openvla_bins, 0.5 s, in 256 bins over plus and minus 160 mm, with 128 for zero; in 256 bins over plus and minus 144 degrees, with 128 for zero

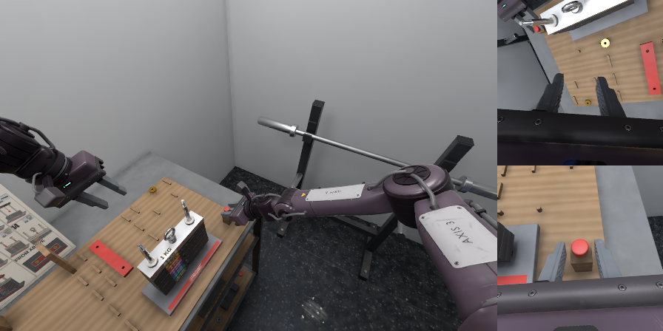R -76 163 789, -67 19 72, 50 -60 62, 37. L -321 74 504, 30 49 81, -78 62 -8, 42. Base. Camera 761, 0 -72 -70

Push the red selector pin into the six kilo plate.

128 128 128 128 128 128 0 128 128 128 128 128 128 97 128 128 128
